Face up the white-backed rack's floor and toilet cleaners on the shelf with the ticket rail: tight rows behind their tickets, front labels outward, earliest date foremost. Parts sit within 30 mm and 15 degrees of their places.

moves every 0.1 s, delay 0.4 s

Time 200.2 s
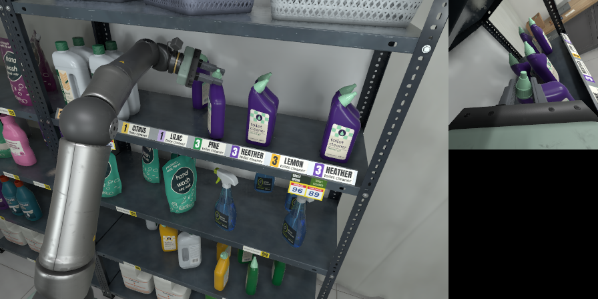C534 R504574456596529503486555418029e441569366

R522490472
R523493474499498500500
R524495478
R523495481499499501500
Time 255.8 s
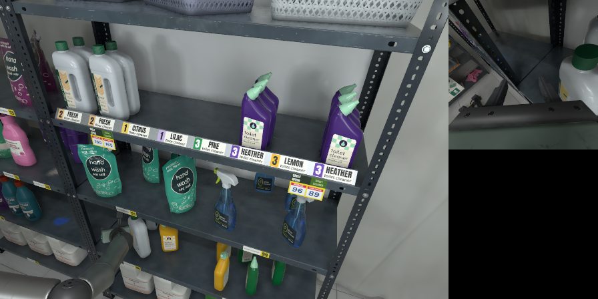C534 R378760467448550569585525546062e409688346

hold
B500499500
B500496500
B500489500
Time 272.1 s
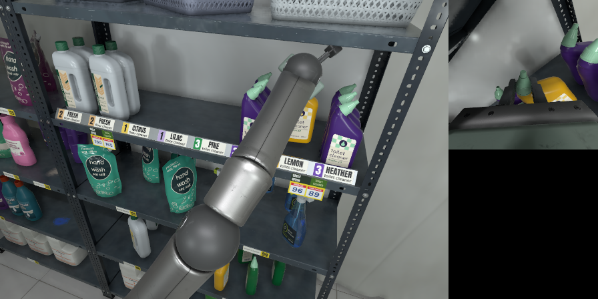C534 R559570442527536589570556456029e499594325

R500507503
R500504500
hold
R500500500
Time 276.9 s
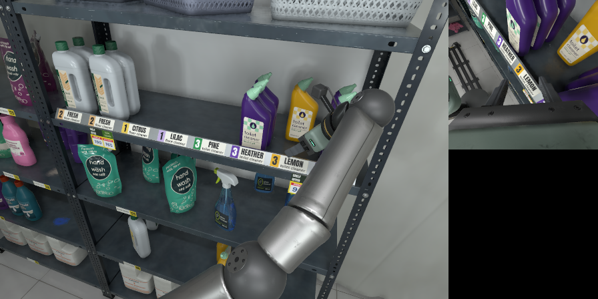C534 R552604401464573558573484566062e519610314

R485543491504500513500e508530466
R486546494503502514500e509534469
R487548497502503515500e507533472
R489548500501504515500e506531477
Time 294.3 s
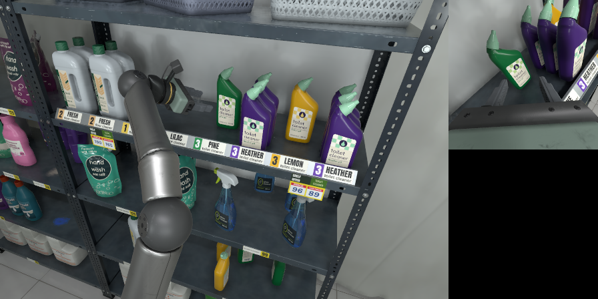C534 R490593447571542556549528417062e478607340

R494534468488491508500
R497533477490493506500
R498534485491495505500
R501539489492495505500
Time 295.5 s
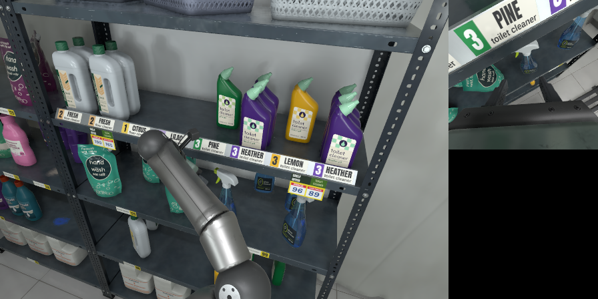C534 R487643416537579549573508432062e515625319

R508552497498495501500
R507551497499495501500
R507551498499496500500
R507552499499497500500
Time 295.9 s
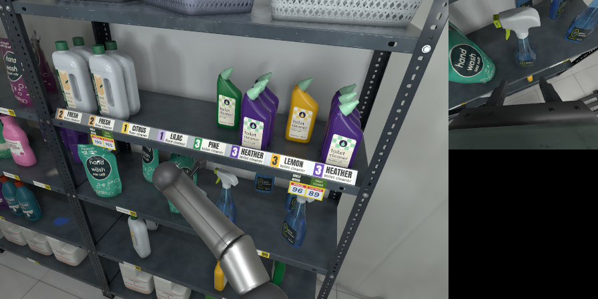C534 R490666414531581550580506440062e525637315

R505552499500497500500
R505551500500498501500e511523501
R505550502e511523506
R506549505500501501500e509521510
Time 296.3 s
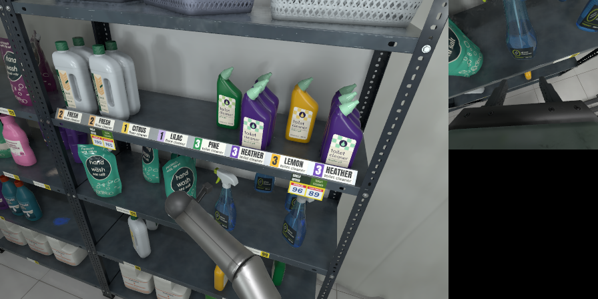C534 R493689413527582550584505446062e532648313

R506547507500503500500e509520515
R506546510501504500500e509522519
R506545512503506500500e509526521
R506545514506508499500e508530524
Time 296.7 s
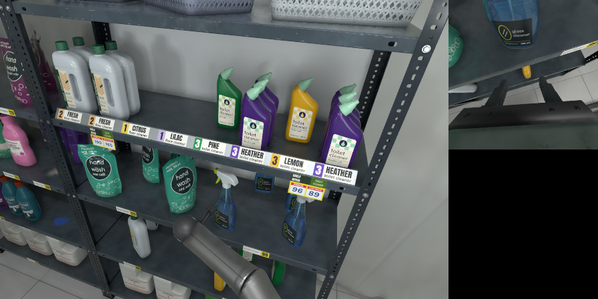C534 R496712414525583550585506448062e537657313

R505545514508510497500e508535527
R504543513510511496500e505540530
R503541512512512495500e504544528
R502539511514512494500e500547529
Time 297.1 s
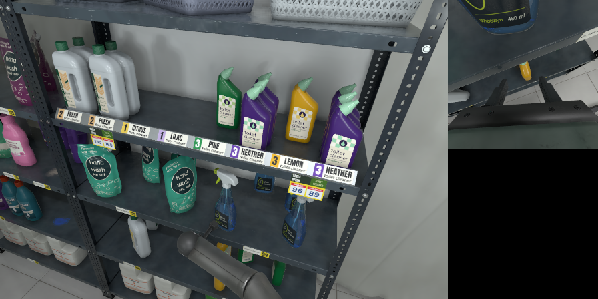C534 R498733419529581551581508441062e541668321

R502537510514510493500
R502537509514508492500e495544523
R502532508512506493500e493541518
R501523507509503494500e494528513
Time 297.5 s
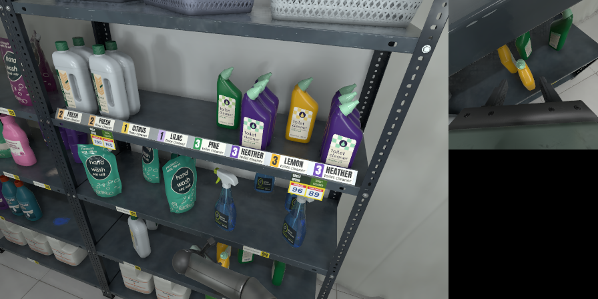C534 R500753424543570557570514430062e543686334

R501514504505502496500e496516508
R501506502
hold
hold
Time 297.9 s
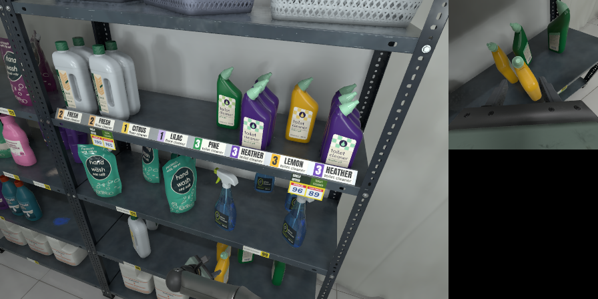C534 R500768428555553564564522427062e540705344

hold
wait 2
R501500500
hold
hold
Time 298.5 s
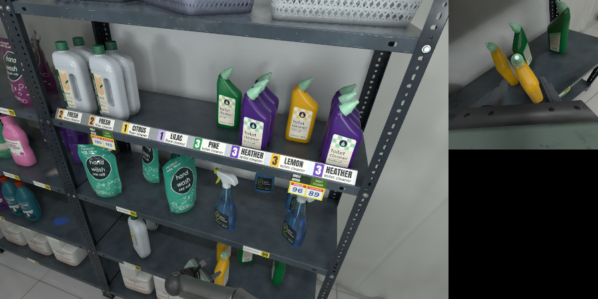C534 R501770429557550565564523426062e539709346

hold
R500498500
R500492500e500492499
R500484500e500484499
R500478500e500477499
R500475500e501475500
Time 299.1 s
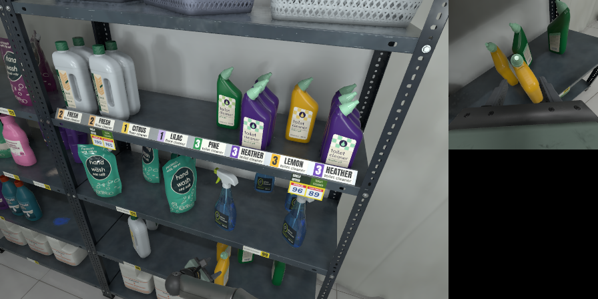C534 R501770429557550565564522426062e539709346

R500474500e501475500
R500476500e501477499
R500479500e500479499
R500484500e499482500
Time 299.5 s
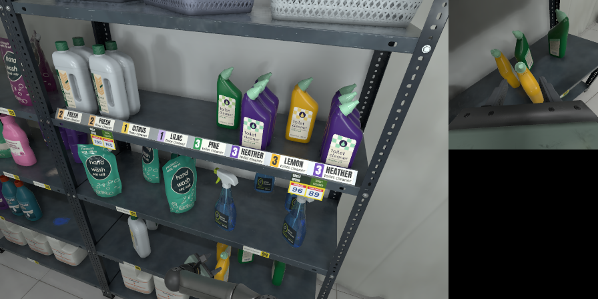C534 R501762429557550565564523426062e539702346

R500492500e499490501
hold
hold
hold
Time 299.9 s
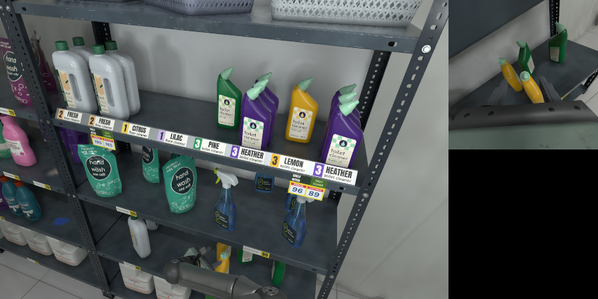C534 R501752429557550565564522426062e539692346

hold
R501506502503501498500
R501513505505502496500
R501519507507505495500
R501522507509509494500
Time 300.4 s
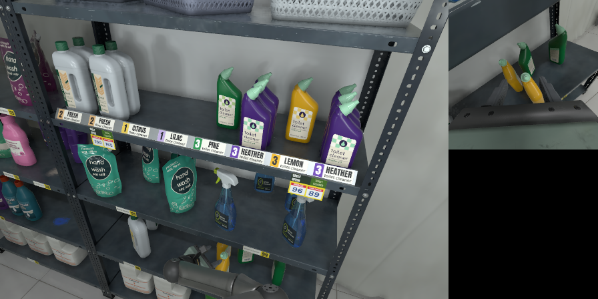C534 R501751429557550565564522426062e539689346

R498521506509511495500e482537519
R496517504508512496500e481535517
R497512502506510497500e484523516
R497507501503507498500e489511514
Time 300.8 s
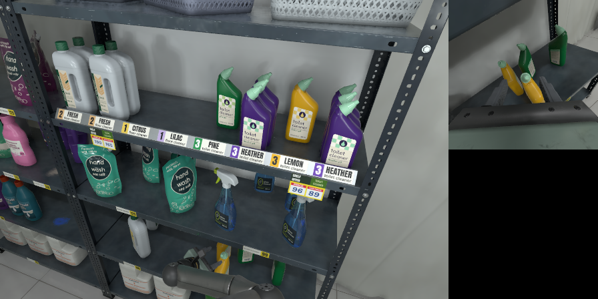C534 R501756431562542566562525425062e536695350

R498503500501504499500e494504509
hold
hold
hold
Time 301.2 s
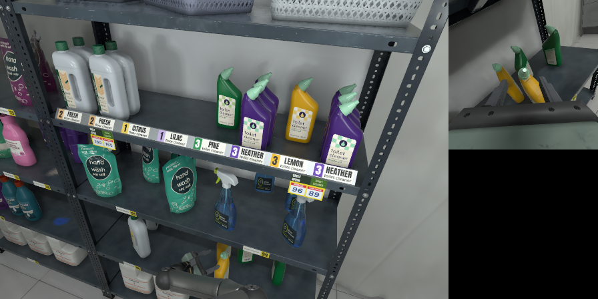C534 R500764433575530559551531420062e528709358

R508500505500499500500
R517502511
R523504514
R524506516500499500500
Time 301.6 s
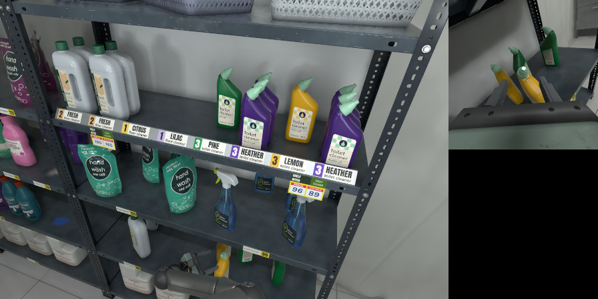C534 R500765433577529556548531418062e527710360

R521508514e502490503
R516508511e500488509
R508506508e499492508
R503504504
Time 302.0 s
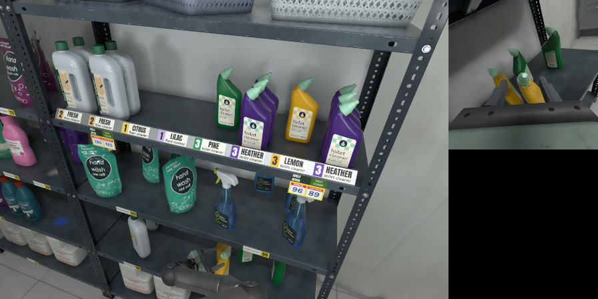C534 R507766438577529557549531419062e528708359

hold
hold
R500500500500500500460
R500500500500500500460
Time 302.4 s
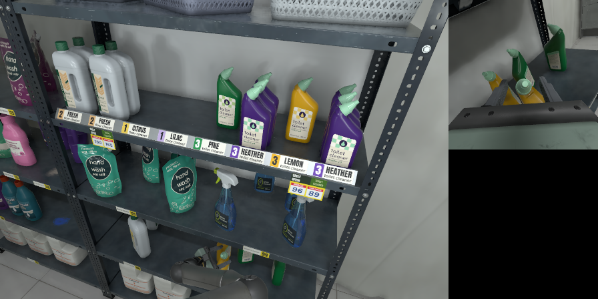C534 R513769443576529558549531419062e528704362

R500500500500500500460
R500500500500500500471
R500499500
R500494500
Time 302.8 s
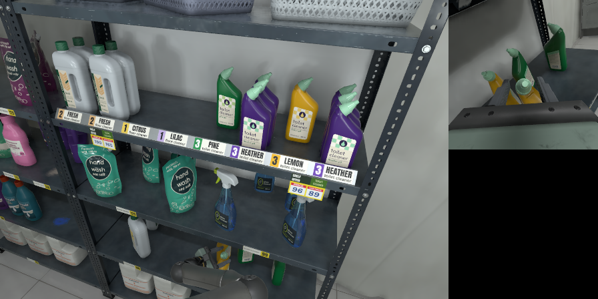C534 R513769443576529558549531419038e528704362

R500489500
R500491500
R500496499
hold
R500498500
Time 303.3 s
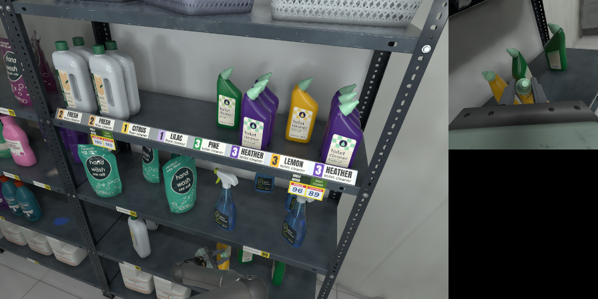C534 R513769443576529558549531419029e528703362

hold
R500498501
R504493503499500501500
R509487506498500502500
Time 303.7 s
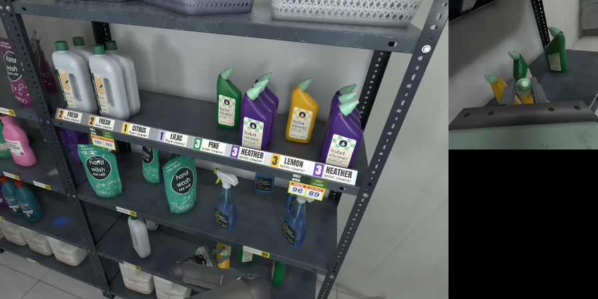C534 R513766443576529558549531419029e529702362

R516479510496499503500
R521475514495496504500e512472489
R523479512495490505500e516469478
R521486508495484505500e517468470
R517492503496482504500e514470470
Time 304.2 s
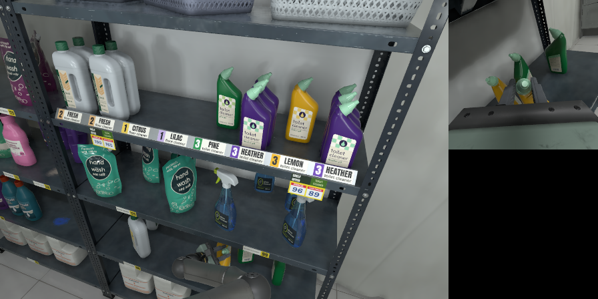C534 R515763445576531557549531418029e530699361

R514496501497481503500
R512499499498481502500
R511500498499481501500
R511500498500482501500
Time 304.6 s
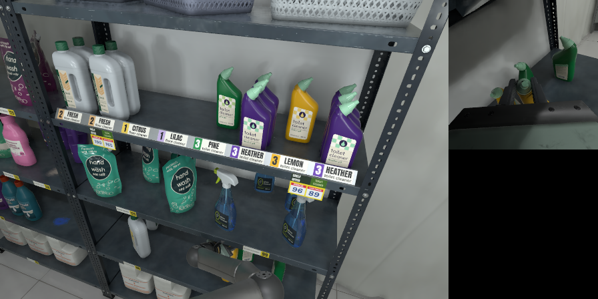C534 R525755450565541564558528424029e537686353

R511500497500482501500e505495471
R510499496500481501500
R510498495501481501500
R509497494502482500500
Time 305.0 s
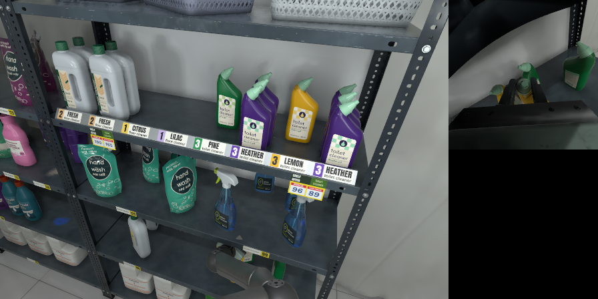C534 R530754451542545579577529442029e542676340

R509496493503482500500
R510495492504482500500
R512494490505483500500
R513493486505484500500
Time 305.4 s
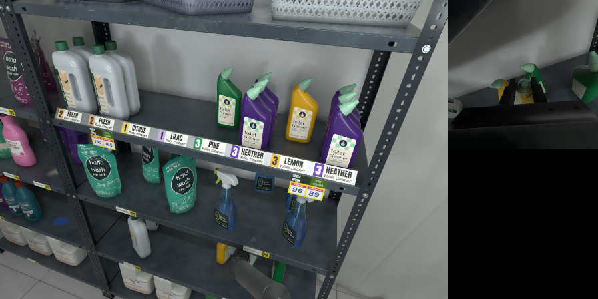C534 R535754449518544588589531466029e544676327

R515495482505486499500
R518503478503490499500
R520513477500493500500
R520524481501496500500e491520496
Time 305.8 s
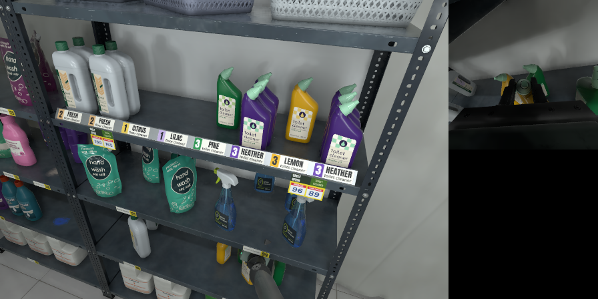C534 R540752446493539592594532494029e543692310

R517531487504499499500e491522501
R511529492505501500500e491522502
R507522495504501500500e492518503
R503514498e496509504
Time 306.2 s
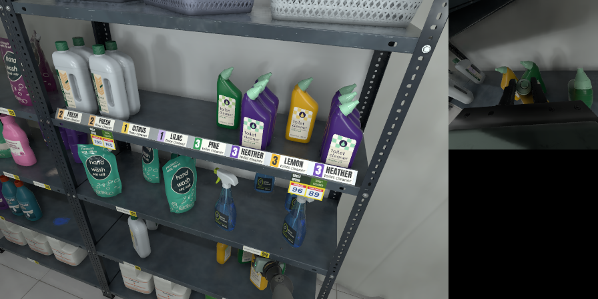C534 R548754437478536591594532511029e537708300

R501507499e500501503
R500503500500500500500e502497502
Re503497502
R500500500
